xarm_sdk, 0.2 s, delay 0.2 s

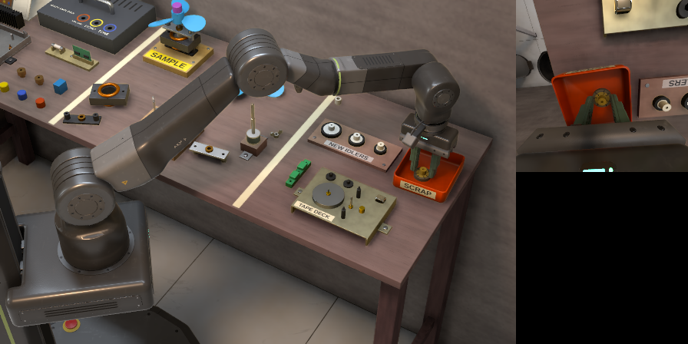R 784 21 28, 0 0 -100, -75 66 0, 32. Base. Camera 251 -1252 1341, 9 71 -70, 99 -15 -2
arm.set_servo_cartesian([784.2, 20.8, 27.6, -180.0, 0.1, -131.2])
arm.set_gripper_position(246)
base.move(0.0, 0.0, 0.0)

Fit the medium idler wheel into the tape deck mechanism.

arm.set_servo_cartesian([782.8, 22.4, 44.5, -180.0, 0.1, -131.2])
